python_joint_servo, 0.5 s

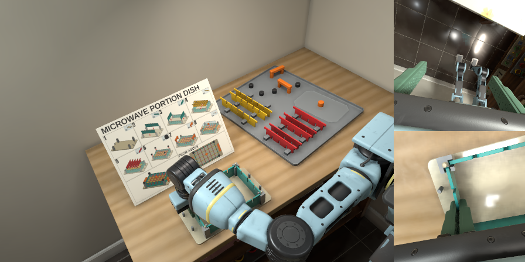R joints 120 -4 85 90 -89 -95 14, 461 -560 47, 0 0 -100, -99 17 0, 3. L joints 156 46 -89 116 -56 102 -106, 387 193 248, 0 0 -100, 0 -100 0, 110. Torso joints 351. Base. Camera 695 -97 905, -39 -60 -70, -76 64 -13
right.servo_j([2.089, -0.075, 1.479, 1.571, -1.548, -1.658, 0.248])
right.gripper.move(0.003)
left.servo_j([2.714, 0.808, -1.551, 2.032, -0.985, 1.778, -1.851])
left.gripper.move(0.110)
torso.move(0.351)
base.move(0.000, 0.000, 0.000)

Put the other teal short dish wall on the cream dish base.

right.gripper.move(0.014)
